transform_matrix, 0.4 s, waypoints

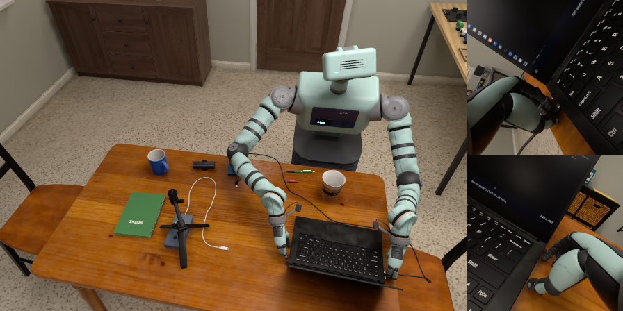R 694 -131 13, 2 34 -94, 100 -5 0, 21, tips 12 16 104, 13 63 105, 5 37 62. L 715 224 14, 6 12 -99, -99 12 -4, 6, tips 14 -29 104, 18 -48 105, 4 -47 105. Base. Camera 1382 -144 1151, -70 -17 -69, -20 98 -4
right matrix: 0.044 0.999 0.021 0.694 0.938 -0.048 0.344 -0.131 0.345 0.004 -0.939 0.013; gripper: 0.021; thumb: 0.012 0.016 0.104; index: 0.013 0.063 0.105; middle: 0.005 0.037 0.062
left matrix: -0.111 -0.992 0.056 0.715 -0.986 0.118 0.122 0.224 -0.128 -0.042 -0.991 0.014; gripper: 0.006; thumb: 0.014 -0.029 0.104; index: 0.018 -0.048 0.105; middle: 0.004 -0.047 0.105
base: 0.000 0.000 0.000

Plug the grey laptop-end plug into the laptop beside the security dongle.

right index: 0.012 0.063 0.105
left matrix: -0.112 -0.992 0.057 0.716 -0.985 0.118 0.122 0.221 -0.128 -0.042 -0.991 0.014; gripper: 0.000; thumb: 0.015 -0.047 0.097; index: 0.017 -0.038 0.100; middle: 0.004 -0.039 0.101
